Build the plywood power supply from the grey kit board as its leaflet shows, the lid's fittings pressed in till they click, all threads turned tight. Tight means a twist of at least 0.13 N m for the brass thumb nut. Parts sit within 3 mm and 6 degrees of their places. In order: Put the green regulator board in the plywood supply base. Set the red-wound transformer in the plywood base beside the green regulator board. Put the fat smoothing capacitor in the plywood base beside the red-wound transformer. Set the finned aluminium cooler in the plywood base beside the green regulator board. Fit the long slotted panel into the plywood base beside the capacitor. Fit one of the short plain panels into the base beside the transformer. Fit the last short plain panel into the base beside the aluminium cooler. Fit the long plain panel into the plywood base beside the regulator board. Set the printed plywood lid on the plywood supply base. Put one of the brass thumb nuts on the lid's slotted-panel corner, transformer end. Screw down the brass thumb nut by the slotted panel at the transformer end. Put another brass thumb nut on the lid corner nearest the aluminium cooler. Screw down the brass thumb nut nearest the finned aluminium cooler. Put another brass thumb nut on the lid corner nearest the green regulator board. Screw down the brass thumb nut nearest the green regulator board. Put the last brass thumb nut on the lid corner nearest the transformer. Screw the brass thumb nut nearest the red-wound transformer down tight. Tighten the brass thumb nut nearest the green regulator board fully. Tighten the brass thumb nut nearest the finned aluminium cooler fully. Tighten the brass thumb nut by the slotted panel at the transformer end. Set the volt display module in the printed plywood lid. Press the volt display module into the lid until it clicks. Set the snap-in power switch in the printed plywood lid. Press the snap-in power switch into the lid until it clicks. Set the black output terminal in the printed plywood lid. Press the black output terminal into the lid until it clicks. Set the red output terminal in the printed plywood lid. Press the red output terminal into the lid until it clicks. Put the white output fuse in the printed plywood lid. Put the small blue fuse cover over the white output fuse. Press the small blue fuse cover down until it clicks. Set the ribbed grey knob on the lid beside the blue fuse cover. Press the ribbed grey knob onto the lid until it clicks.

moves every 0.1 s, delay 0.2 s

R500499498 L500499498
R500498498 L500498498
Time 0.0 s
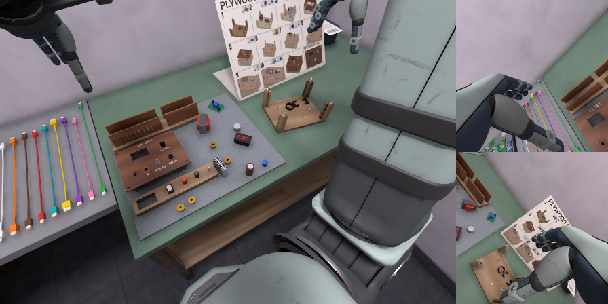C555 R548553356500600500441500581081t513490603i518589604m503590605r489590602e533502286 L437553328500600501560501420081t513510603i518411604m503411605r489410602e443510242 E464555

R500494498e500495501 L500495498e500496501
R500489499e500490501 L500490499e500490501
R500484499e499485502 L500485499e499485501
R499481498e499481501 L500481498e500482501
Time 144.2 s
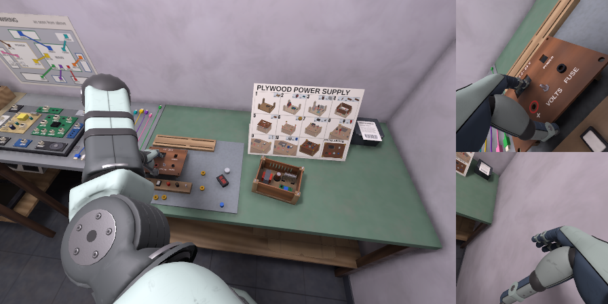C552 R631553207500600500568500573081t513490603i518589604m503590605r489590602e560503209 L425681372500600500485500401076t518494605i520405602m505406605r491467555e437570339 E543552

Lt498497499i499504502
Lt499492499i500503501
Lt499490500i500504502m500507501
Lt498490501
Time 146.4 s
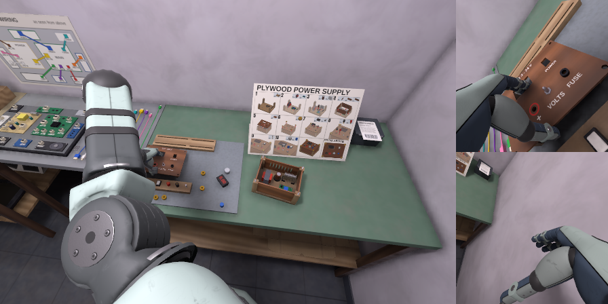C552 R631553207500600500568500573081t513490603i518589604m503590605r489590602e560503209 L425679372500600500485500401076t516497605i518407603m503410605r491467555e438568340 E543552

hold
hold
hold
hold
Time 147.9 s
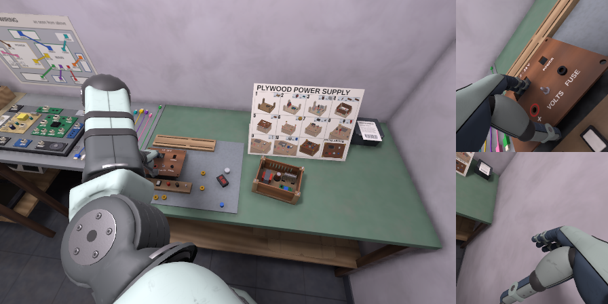C552 R631553207500600500568500573081t513490603i518589604m503590605r489590602e560503209 L425682372500600500485500401075t516498605i518409603m503412605r491467555e437570339 E543552

Lt499490499
Lt499486500
Lt499483500
Lt499481500
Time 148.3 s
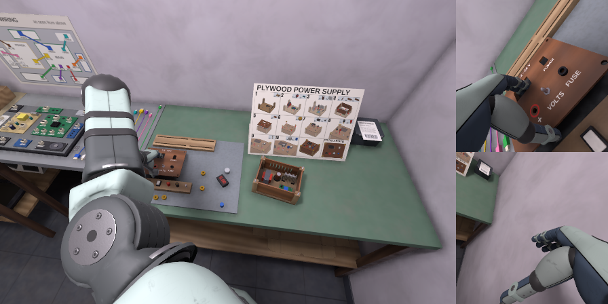C552 R631553207500600500568500573081t513490603i518589604m503590605r489590602e560503209 L425682372500600500484500401075t516499604i518411603m503413606r491467555e437570339 E543552

Lt499479500
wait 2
L500498499
L501496499
L501494498
L500493498
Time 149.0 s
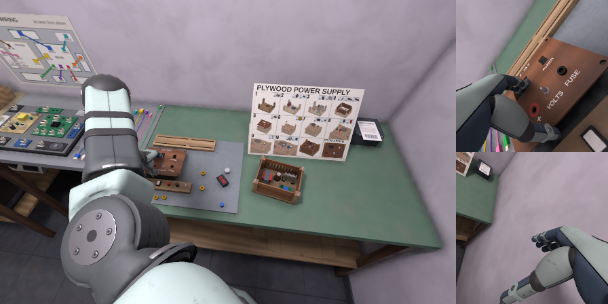C552 R631553207500600500568500573081t513490603i518589604m503590605r489590602e560503209 L425681372500600500485500401075t516498605i518409603m503412605r491467555e437570339 E543552

L499493498
L500493499
L500495499
hold
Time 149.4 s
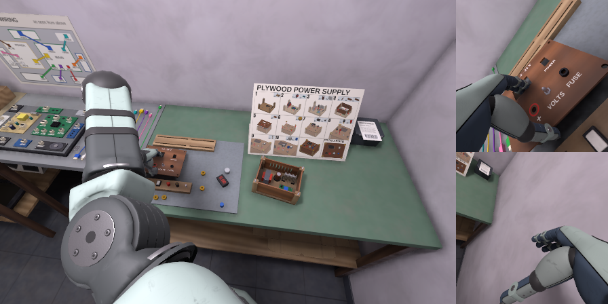C552 R631553207500600500568500573081t513490603i518589604m503590605r489590602e560503209 L425679372500600500485500401075t516498605i518409603m503412605r491467555e438568340 E543552

hold
L500498499500500498500
L500498499500500496500
L499498499500500495500
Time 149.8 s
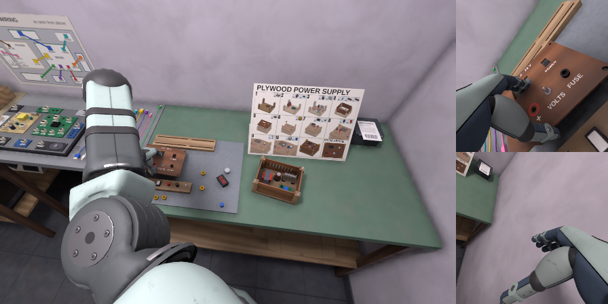C552 R631553207500600500568500573081t513490603i518589604m503590605r489590602e560503209 L425678372500600500485500401074t516497605i518409603m503412605r491467555e439567340 E543552

L499499499499500494500
L499498499499500493500
L499498499500500494500
L499498498500500495500
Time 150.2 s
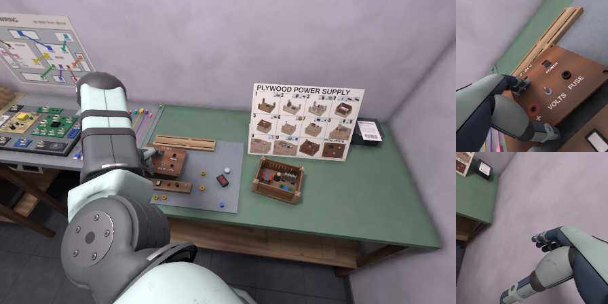C552 R631553207500600500568500573081t513490603i518589604m503590605r489590602e560503209 L425678372508600499485500401074t515497605i518409603m503412605r491467555e436568339 E543552

L500499499500500495500
hold
hold
L500498499
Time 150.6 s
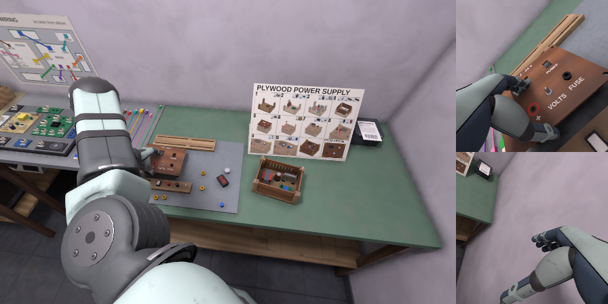C552 R631553207500600500568500573081t513490603i518589604m503590605r489590602e560503209 L425678372516599498485501401074t515497605i518409603m503412605r491467555e432570337 E543552

hold
hold
L500499498499500499500
L500498499499500498500
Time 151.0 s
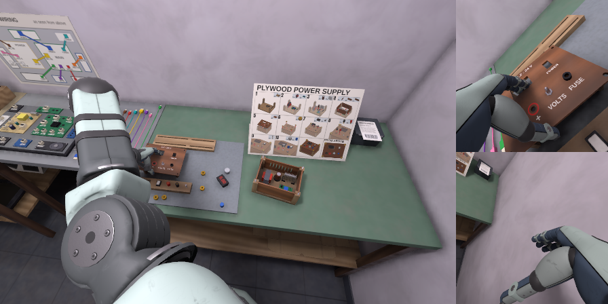C552 R631553207500600500568500573081t513490603i518589604m503590605r489590602e560503209 L425678372516599499485501401074t515497605i518409603m503412605r491467555e431570337 E543552

L499498499499500497500
L499498499499500496500
L499497499498500495500
L500497499498500495500
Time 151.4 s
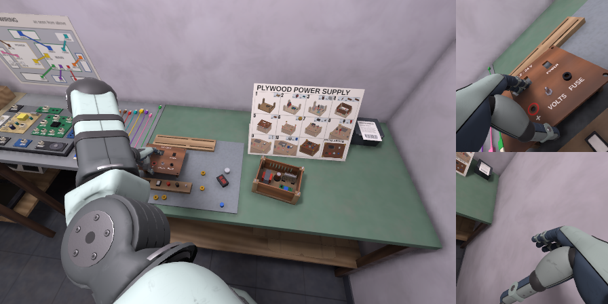C552 R631553207500600500568500573081t513490603i518589604m503590605r489590602e560503209 L425678372519598497485500401074t515497605i518409603m503412605r491467555e431570336 E543552

L500498499498500496500
L500498499499500497500
hold
hold
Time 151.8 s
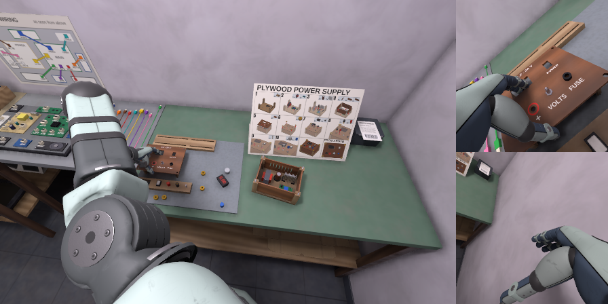C552 R631553207500600500568500573081t513490603i518589604m503590605r489590602e560503209 L425677372525597494484498401074t515497605i518409603m503412605r491467555e428571335 E543552

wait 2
L500498499
L502495498
L504492498500501499500
L508488497
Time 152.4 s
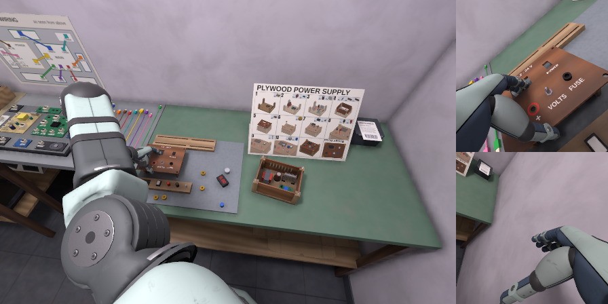C552 R631553207500600500568500573081t513490603i518589604m503590605r489590602e560503209 L425677372526596494484498401074t515497605i518409603m503412605r491467555e428572335 E543552

L513485496500501499500
L520484495500501499500
L525485494500501499500
L530487493500502499500
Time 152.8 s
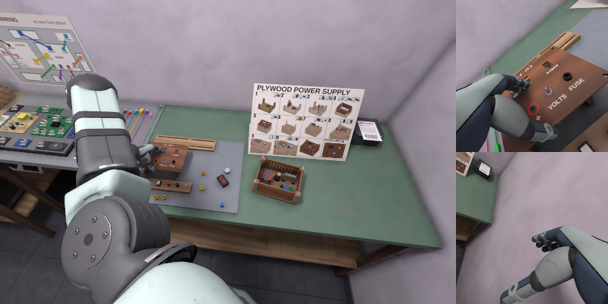C552 R631553207500600500568500573081t513490603i518589604m503590605r489590602e560503209 L429672371527596493483498401074t515497605i518409603m503412605r491467555e432568337 E543552

L532488493500502500500
L534488493500502500500
L536488492500502500500
L538489491500503500500
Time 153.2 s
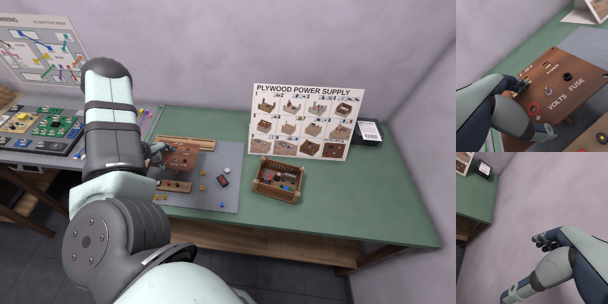C552 R631553207500600500568500573081t513490603i518589604m503590605r489590602e560503209 L442666369528596493481498402074t515497605i518409603m503412605r491467555e441562340 E543552

L539490491
L541492491500502500500
L543494491500503499500
L544497491500503500500
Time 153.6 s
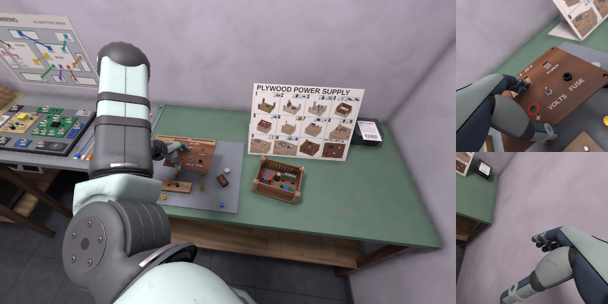C552 R631553207500600500568500573081t513490603i518589604m503590605r489590602e560502209 L458663366527596492478498402074t515497605i518409603m503413605r491467555e451555341 E543552

L545498491500503500500
L546499490500503500500
L546499490500503500500
L545499490500502500500
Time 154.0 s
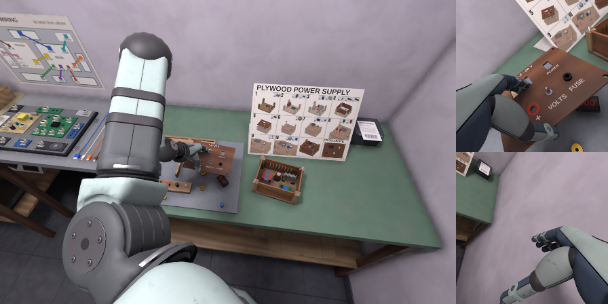C552 R631553207500600500568500573081t513490603i518589604m503590605r489590602e560502209 L477662363527596491474498403074t515497605i518409603m503413605r491467555e462551341 E543552

L546499490500502500500
L546499490500503500500
L546498491500503500500
L545498491500503500500
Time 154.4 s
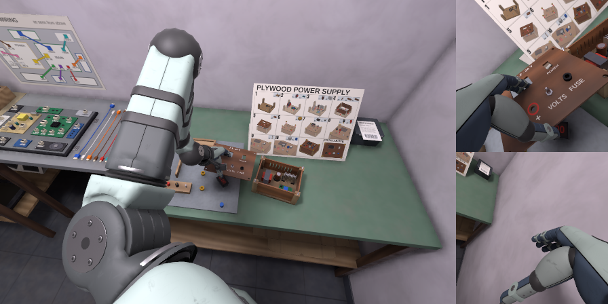C552 R631553207500600500568500573081t513490603i518589604m503590605r489590602e560502209 L497662360527596490471498404074t515497605i518409603m503413605r491467555e476549339 E543552

L545499491
L542499491501502500500
L539499492501502499500
L535499493500502499500
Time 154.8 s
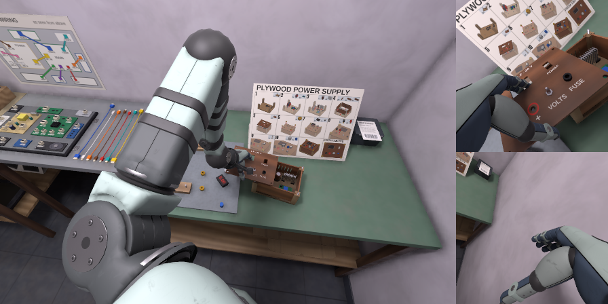C552 R631553207500600500568500573081t513490603i518589604m503590605r489590602e559502209 L516662357526596488467497406074t515497605i518409603m503413605r491467555e491547334 E543552

L533500494500502500500
L529500494500502500500
L524500495
L517500496501501499500
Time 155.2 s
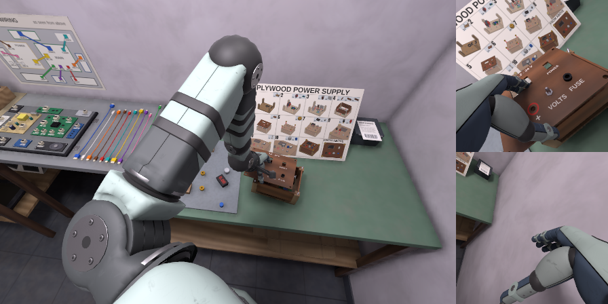C552 R631553207500600500568500573081t513490603i518589604m503590605r489590602e559502209 L532662355526596488464498407074t515497605i518409603m503413605r491467555e501547329 E543552

L511500497501501499500
L506500498
hold
hold
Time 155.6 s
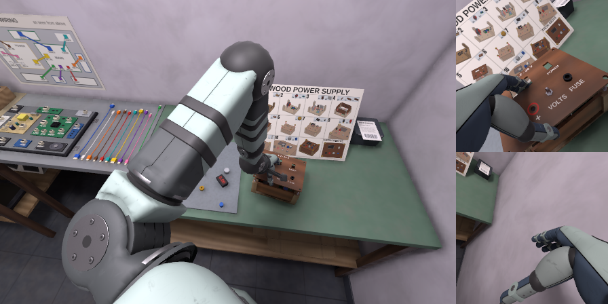C552 R631554207500600500568500573081t513490603i518589604m503590605r489590602e559502209 L539662353527596488463499407074t515497605i518409603m503413605r491467555e505548327 E543552

L499499500
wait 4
L498499500
hold
L498499500
hold
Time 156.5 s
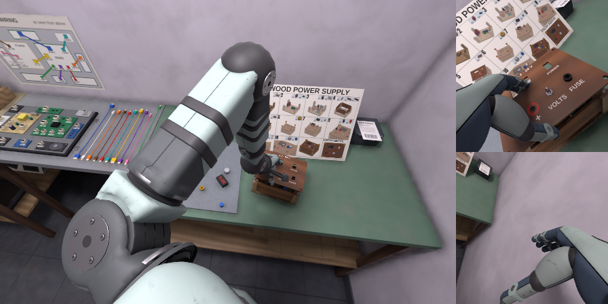C552 R631554207500600500568500573081t513490603i518589604m503590605r489590602e559502209 L539662353527596488463499407074t515497605i518409603m503413605r491467555e505548326 E543552

hold
L499501500499500499500
L499504501499500497500
L498509501498500496500
L498512500498500495500
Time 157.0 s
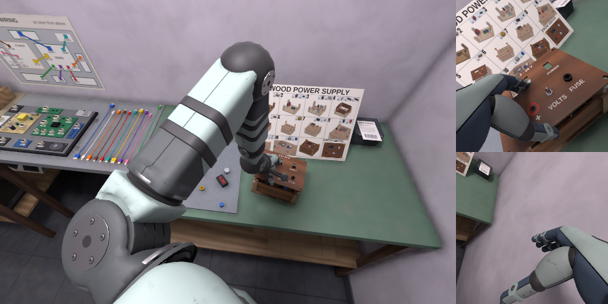C552 R631554207500600500568500573081t513490603i518589604m503590605r489590602e559502209 L539662353527595488463498407074t515497605i518409603m503413605r491467555e505548327 E543552

L499511500
L499508500
hold
hold
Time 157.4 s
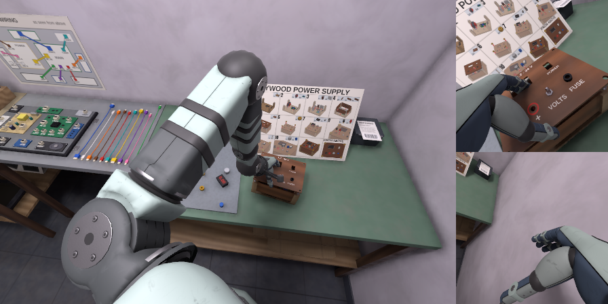C552 R631553207500600500568500573081t513490603i518589604m503590605r489590602e559502209 L539667354532594486463499407074t515497605i518409603m503413605r491467555e504554330 E543552

hold
hold
hold
hold
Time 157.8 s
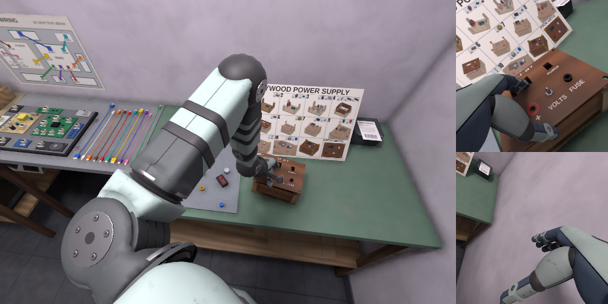C552 R631553207500600500568500573081t513490603i518589604m503590605r489590602e559502209 L539668354532594486463499407074t515497605i518409603m503413605r491467555e504555330 E543552

L499500499499500500500
L499502499
L499504499500500500500
L499504499
L499505499
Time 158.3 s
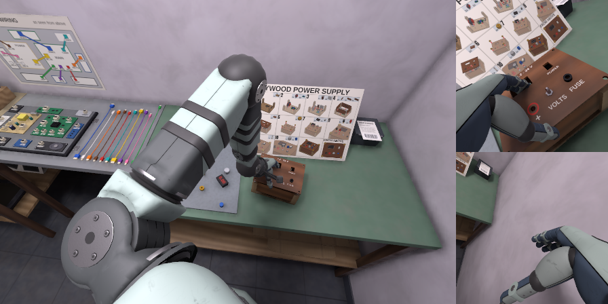C552 R631553207500600500568500573081t513490603i518589604m503590605r489590602e559502209 L539668354532594485463498407074t515497605i518409603m503413605r491467555e503555330 E543552

L499504499
L500504500
L500504500
L499504499
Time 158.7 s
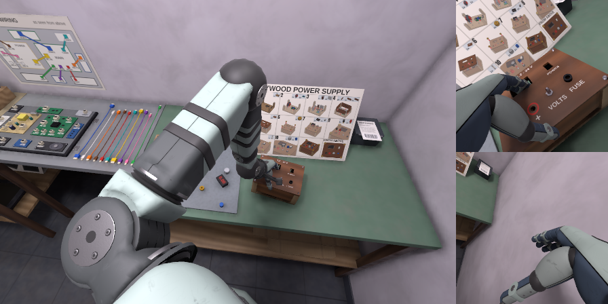C552 R631553207500600500568500573081t513490603i518589604m503590605r489590602e559502209 L539671353532594485463498407074t515497605i518409603m503413605r491467555e504557331 E543552

hold
hold
Lt497507499i501493496m500493499
L499500500t496508500i501494497m500489498
Lt496505500i501494497m500488497
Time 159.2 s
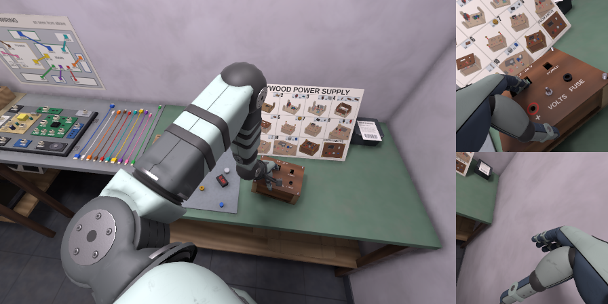C552 R631553207500600500568500573081t513490603i518589604m503590605r489590602e559502209 L539672354532594485463498407073t515497605i518408603m503413605r491467555e504559331 E543552

Lt498506499i501494497m500491497
Lt499508498i500500501m501498500
Lt500506498i500503502m501501501
Lt500502500m501503502
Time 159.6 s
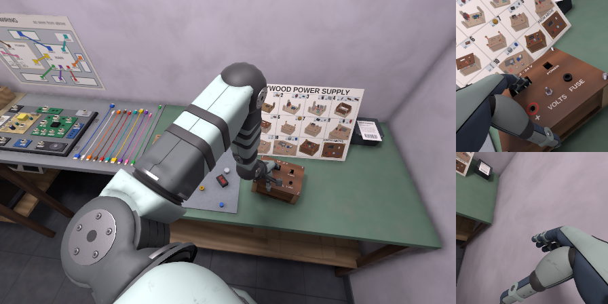C552 R631553207500600500568500573081t513490603i518589604m503590605r489590602e559502209 L539672354532594485463498407081t511504605i519402599m502401603r491467555e504559331 E543552

Li500501501
Li500500501
hold
Li500499500
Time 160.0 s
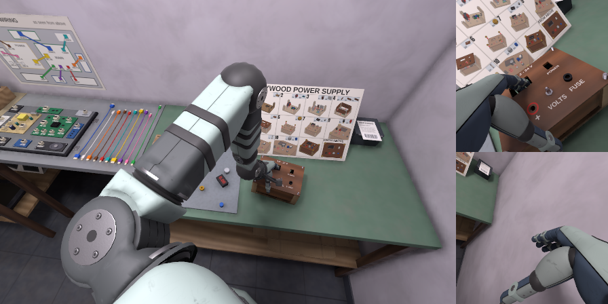C552 R631553207500600500568500573081t513490603i518589604m503590605r489590602e559502209 L539672354532594485463498407081t511509604i519404601m503403604r491467555e504559331 E543552

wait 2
L499497499
L499494499
L499488500502500503500
L499484499504500507500
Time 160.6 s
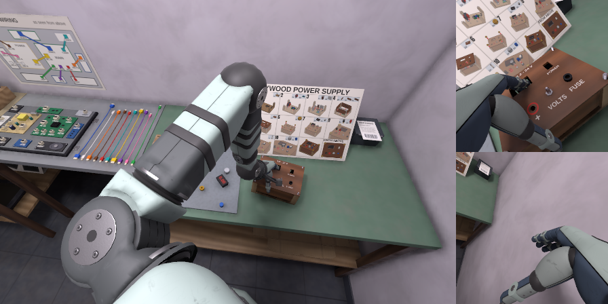C552 R631553207500600500568500573081t513490603i518589604m503590605r489590602e559502209 L539672354532594485463498407081t511508604i519403601m504403604r491467555e504558331 E543552

L501482498507501515500
L502483498510501522500
L502486498510500520500
L502491499508499513500
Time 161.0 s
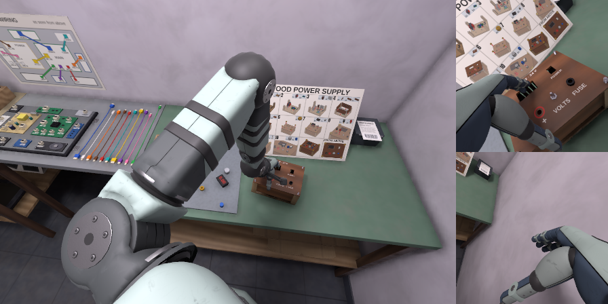C552 R631553207500600500568500573081t513490603i518589604m503590605r489590602e559502208 L539666353521597490462499407081t511508604i519404601m504403604r491467555e508551325 E543552

L500497500504500506500
L498499500501500502500
hold
hold
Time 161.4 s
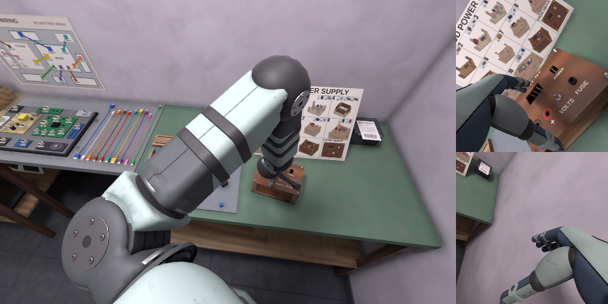C552 R631554207500600500568500573081t513490603i518589604m503590605r489590602e559502209 L539662354500600500463501407081t511508604i519404601m504403604r491467555e516548316 E543552

hold
Li499500500m500506501
Lt501501500i497503501m500531498
Lt501502499i495506502m500552481
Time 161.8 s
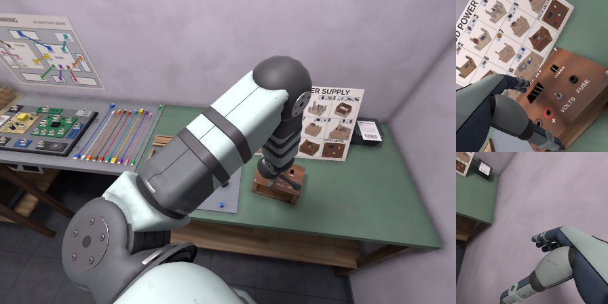C552 R631553207500600500568500573081t513490603i518589604m503590605r489590602e559502209 L539662353500600500463500407081t511508604i519404601m504403604r491467555e517548316 E543552

Li495507502m501550464
Lt501502500m502530461
Lm502511475
hold
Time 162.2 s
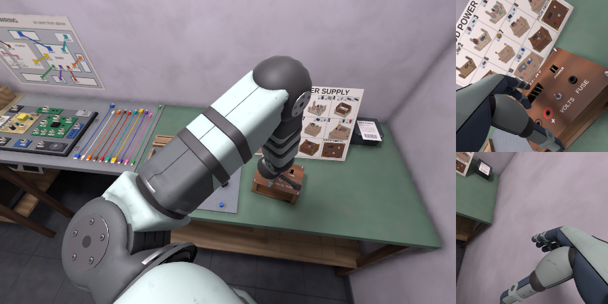C552 R631554207500600500568500573081t513490603i518589604m503590605r489590602e559502209 L539662353500600500463500407067t512510603i514409603m503453588r491467555e517548316 E543552

Lm500501496
hold
Lm500500499
Lt500494501i500507502
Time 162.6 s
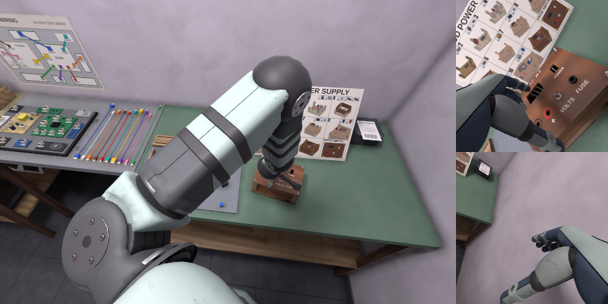C552 R631554207500600500568500573081t513490603i518589604m503590605r489590602e559502209 L539662353500600500463500407061t513511603i513411603m505464562r491467555e517548316 E543552

L498498500500501500500t500491501i500512502
L494496500500503500500t500488501i500514501
L480493498500510500500t500488500i500513500
L465493496500518500500t500488500i500511500
L453495496499523500500t500489500i500511500
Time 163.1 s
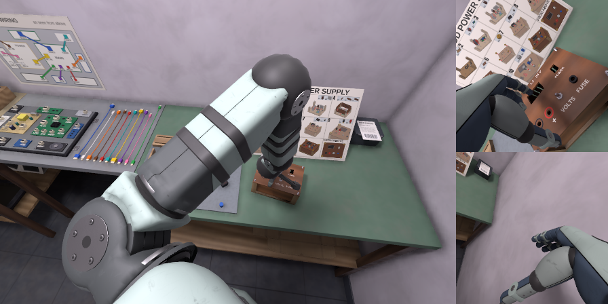C552 R631554207500600500568500573081t513490603i518589604m503590605r489590602e559502209 L538662354500600500461500408047t513502604i513422605m505464562r491467555e516547316 E543552

L448498496499526500500t500489500i500511500
L447499495499527499500t500489500i500505500
L448500495499528499500i500504500
L447499495500529499500t500499500i500504500
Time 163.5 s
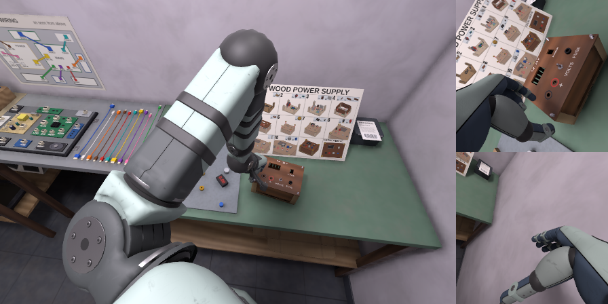C552 R631554207500600500568500573081t513490603i518589604m503590605r489590602e559502209 L521660352499600500435499424027t513489604i513436605m505464562r491467555e503543326 E543552

L442499494500532499500t500492498i501514497m500500498r500499498
L440499493500533499500t500499500i500501500m500500501r501500500
L441499494500532499500t500495499i500503499m500499500
L442499494500532499500t500502501i499494502m500500501r500500501
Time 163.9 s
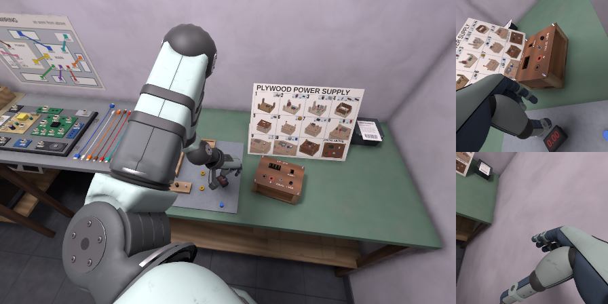C552 R631553207500600500568500573081t513490603i518589604m503590605r489590602e559502209 L498660349499600500410499456016t513482604i513443605m505464562r491466555e480547338 E543552

L440500494500533500500i499497501
L438500494500533500500
L440500494500531500500
L442500493500530500500e475515502
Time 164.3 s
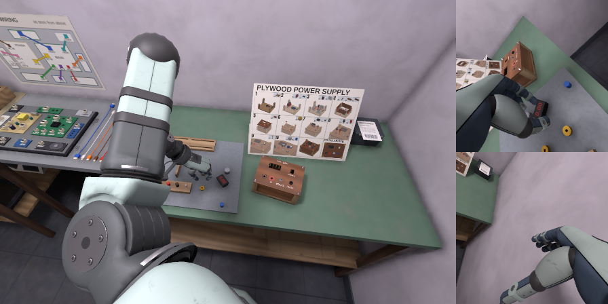C552 R631553207500600500568500573081t513490603i518589604m503590605r489590602e560503209 L473660346500600500400500502015t513480604i513442605m505463562r492466555e464552342 E543552

L443499493500530500500e474512500
L445499494500529500500e473509498
L448499494500528500500e476508497
L458499495500522500500
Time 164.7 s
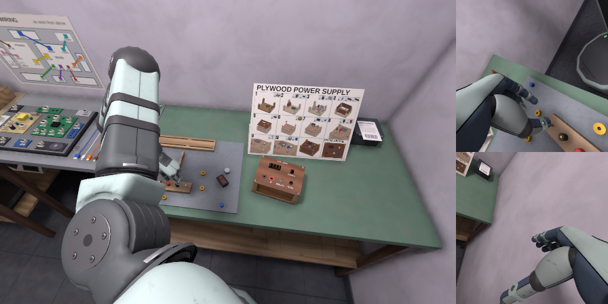C552 R631553207500600500568500573081t513490603i518589604m503590605r489590602e560502209 L448660343500600500411500546016t513481604i513441605m505463562r491466555e453558342 E543552

L475500497500513501500
L490500498500506501500
hold
hold
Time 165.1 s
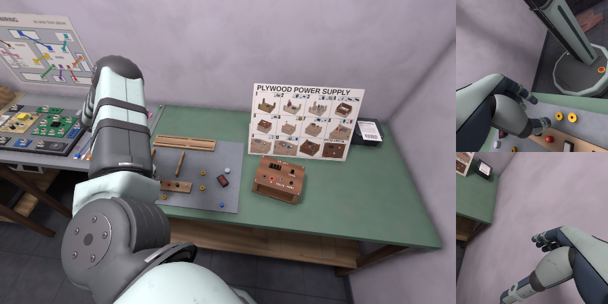C552 R631553207500600500568500573081t513490603i518589604m503590605r489590602e560503209 L431660342500600500430500571016t513481604i513441605m505463562r491466555e446562341 E543552

hold
hold
hold
hold
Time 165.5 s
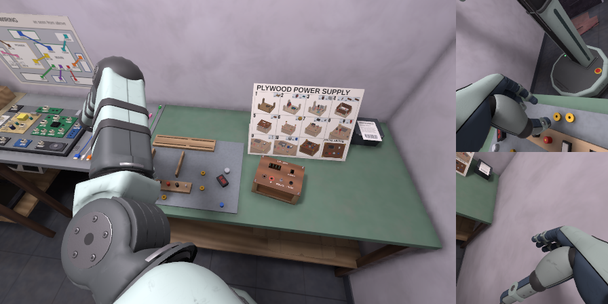C552 R631553207500600500568500573081t513490603i518589604m503590605r489590602e560503209 L430660342500600500431500572016t513481604i513441605m505463562r491466555e446562341 E543552

L501499498
hold
hold
hold
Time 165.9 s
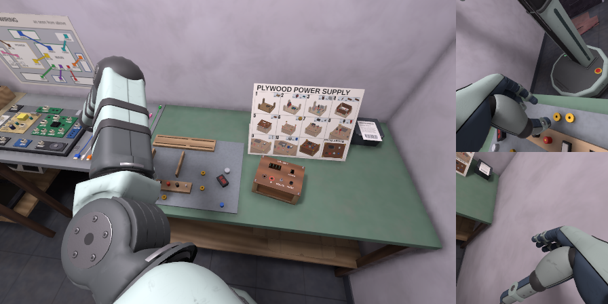C552 R631553207500600500568500573081t513490603i518589604m503590605r489590602e560503209 L430660341500600500431500572016t513481604i513441605m505463562r491466555e446562341 E543552

L500503498
L500510498
L500522498
L500532499
L500536499
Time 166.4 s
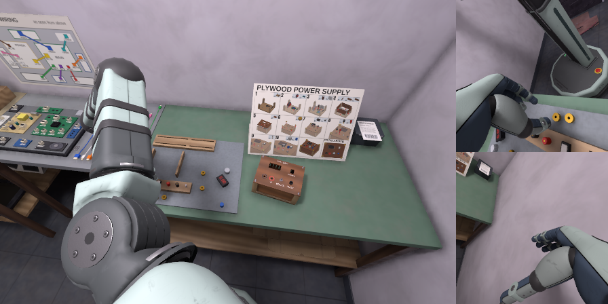C552 R631553207500600500568500573081t513490603i518589604m503590605r489590602e560503209 L430662341500600500431500572016t513481604i513441605m505463562r491466555e446563342 E543552

L500535498
L500531498
L500526498
L501517499
